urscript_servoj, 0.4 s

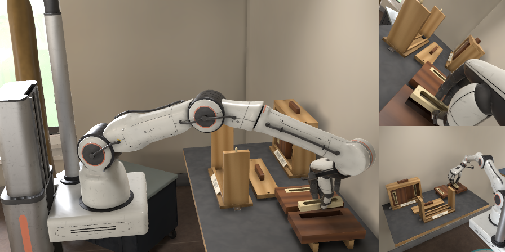R joints 19 62 49 11 107 -157, 737 -62 112, 6 19 -98, -5 98 19, 21, tips 21 45 176, 30 88 178, 5 87 178, -18 85 172, -39 86 155. Torso joints 517. Base. Camera 198 -1357 880, 9 93 -35, 99 -11 -3
servoj([0.3361, 1.0886, 0.8477, 0.1869, 1.8733, -2.7412])
rq_move(216)
set_thumb([0.021, 0.045, 0.176])
set_index([0.030, 0.088, 0.178])
set_middle([0.005, 0.087, 0.178])
set_ring([-0.018, 0.085, 0.172])
set_little([-0.039, 0.086, 0.155])
set_torso([0.517])
set_base([0.000, 0.000, 0.0000])

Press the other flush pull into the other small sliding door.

servoj([0.3426, 1.1200, 0.8235, 0.1978, 1.8776, -2.7662])
rq_move(244)
set_thumb([0.020, 0.075, 0.165])
set_index([0.029, 0.068, 0.171])
set_middle([0.006, 0.078, 0.174])
set_ring([-0.018, 0.081, 0.171])
